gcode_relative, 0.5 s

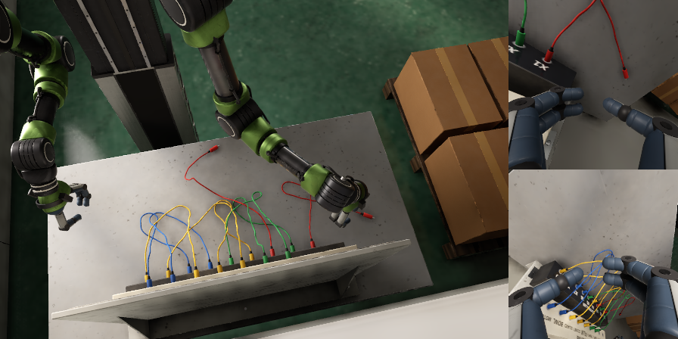R 321 -200 1063, 9 24 -97, -94 34 -1, 24, tips 0 -21 129, 12 20 131, -12 20 130. L 466 556 1019, 20 11 -97, -50 87 0, 24, tips 0 21 130, 12 -20 130, -12 -20 130. Base. Camera 724 216 2153, -37 7 -93, 19 98 0

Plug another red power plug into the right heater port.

T1 G91 G1 X0.2 Y0.7 Z0.1 A0.0 B0.0 C0.0 S24.2
T2 G91 G1 X-18.8 Y73.7 Z-55.7 A-0.5 B-0.4 C19.4 S24.4
